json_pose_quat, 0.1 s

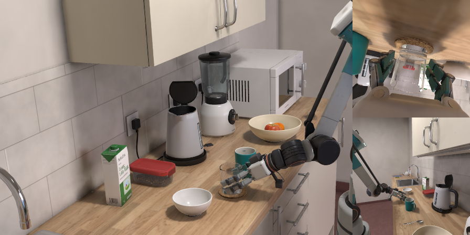R 464 238 47, 85 2 -52, -3 100 0, 92. Camera -194 1740 815, 48 -82 -31, -87 -48 -6
{"arm": {"position": [0.464, 0.238, 0.047], "rotation": [0.491, -0.011, 0.871, 0.007], "gripper": 0.092}}

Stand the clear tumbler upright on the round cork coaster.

{"arm": {"position": [0.451, 0.237, 0.065], "rotation": [0.491, -0.011, 0.871, 0.008]}}
